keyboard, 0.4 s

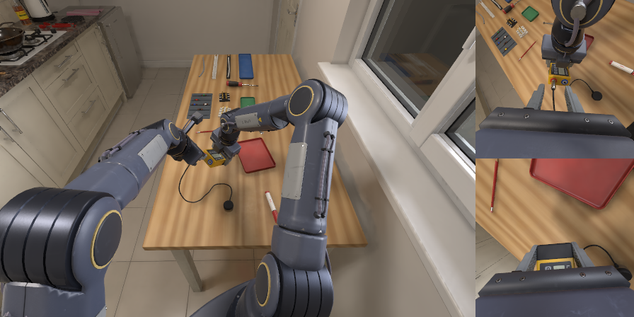R -68 655 626, -26 94 22, 67 33 -67, 65. L -128 525 524, 22 78 58, 69 30 -66, 40. Camera 750, 0 73 68, 100 0 0

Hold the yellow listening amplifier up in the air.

R> x10 L> d3 f11 w10 e1 j2
